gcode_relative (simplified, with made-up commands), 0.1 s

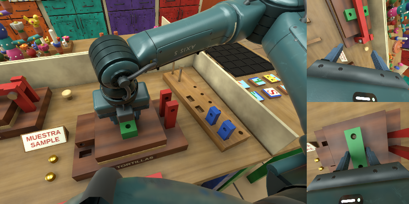R 367 -20 99, 28 0 -96, 1 -100 0, 49. L 454 299 230, 51 9 -86, 77 -50 41, 86. Base. Head -16 46. Camera 107 -23 413, 67 -20 -71, -28 -96 0

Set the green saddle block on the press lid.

T1 G91 G1 X0.0 Y0.0 Z0.0 A0.0 B0.0 C0.0 S52.0
